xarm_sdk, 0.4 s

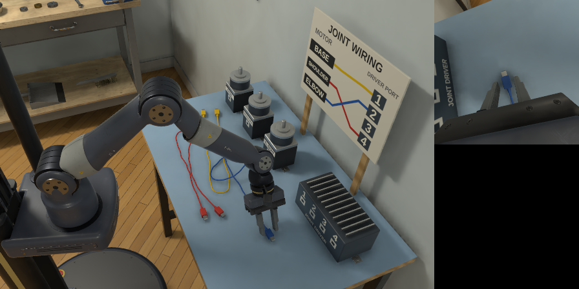R 636 -100 26, 13 -44 -89, -96 -29 0, 33. Base. Camera 410 -776 1040, 7 72 -69, 100 -10 1
arm.set_servo_cartesian([636.4, -99.7, 26.3, -180.0, -27.2, -73.4])
arm.set_gripper_position(255)
base.move(0.0, 0.0, 0.0)

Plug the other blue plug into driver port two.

arm.set_servo_cartesian([636.7, -98.7, 16.4, -179.8, -27.1, -73.4])
